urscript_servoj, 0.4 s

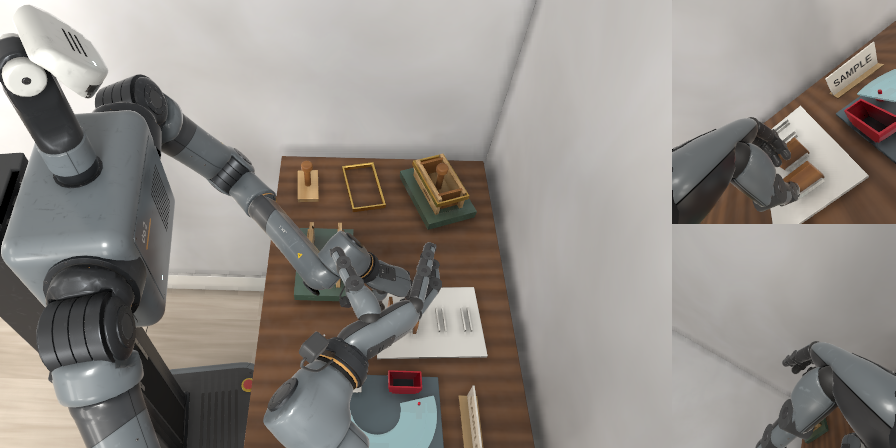R joints 7 44 24 120 -76 59 -118, 467 -194 1443, 5 100 3, 99 -5 -10, 96, tips 17 -13 122, 29 106 123, 6 107 125, -18 107 121. L joints 24 19 -55 94 -3 -70 60, 554 -5 948, 4 0 -100, -99 10 -4, 32, tips 17 -22 124, 26 -71 125, 6 -71 124, -13 -40 67. Torso joints 825. Camera 364 -571 2024, 7 60 -80, 99 -11 0
servoj([0.1235, 0.7752, 0.4239, 2.0871, -1.3245, 1.0228, -2.0557]) # right
rq_move(0) # right
set_thumb([0.017, -0.013, 0.122]) # right
set_index([0.029, 0.106, 0.123]) # right
set_middle([0.006, 0.107, 0.125]) # right
set_ring([-0.018, 0.107, 0.121]) # right
servoj([0.4268, 0.3307, -0.9574, 1.6459, -0.0508, -1.2160, 1.0455]) # left
rq_move(170) # left
set_thumb([0.017, -0.022, 0.124]) # left
set_index([0.026, -0.071, 0.125]) # left
set_middle([0.006, -0.071, 0.124]) # left
set_ring([-0.013, -0.040, 0.067]) # left
set_torso([0.825])

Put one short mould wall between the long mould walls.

servoj([0.4157, 0.3275, -0.9660, 1.6164, -0.0662, -1.1837, 1.0560]) # left
rq_move(198) # left
set_thumb([0.017, -0.028, 0.124]) # left
set_index([0.026, -0.067, 0.125]) # left
set_middle([0.006, -0.066, 0.124]) # left
